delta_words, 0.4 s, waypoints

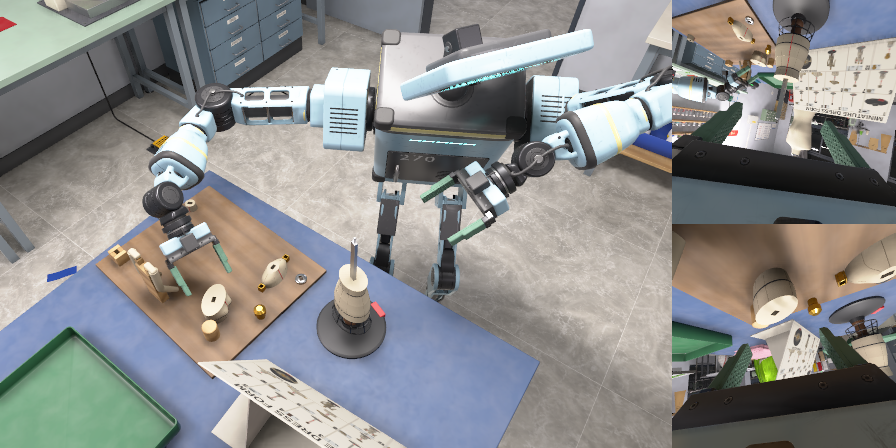R -302 968 652, 45 67 -59, 80 0 61, 95. L 207 759 660, -83 47 -30, 34 1 -94, 110. Base. Camera 1092, 0 76 65, 100 0 0

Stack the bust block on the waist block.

R left 8 down 4 tipaway 0 L right 1 tipaway 0
